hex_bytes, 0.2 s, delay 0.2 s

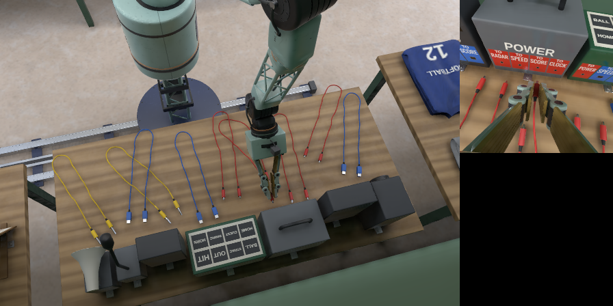R 177 1235 366, 16 77 -62, -97 0 -25, 11. Base. Camera 1302, 2 92 38, 100 -2 0

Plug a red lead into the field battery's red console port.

800800800800800800FFF800800800
